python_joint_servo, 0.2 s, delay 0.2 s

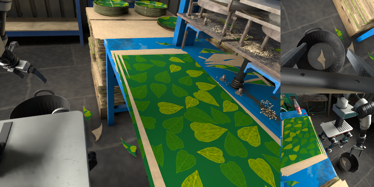R joints -78 92 25 82 50 -40 138, 21 585 519, 25 46 -86, 88 -48 0, 128. Torso joints 176. Camera 289 -404 1122, 29 74 -60, 95 -30 9
arm.servo_j([-1.367, 1.599, 0.432, 1.424, 0.868, -0.692, 2.401])
arm.gripper.move(0.128)
torso.move(0.176)

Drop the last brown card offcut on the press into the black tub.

arm.servo_j([-1.365, 1.586, 0.435, 1.440, 0.875, -0.697, 2.398])
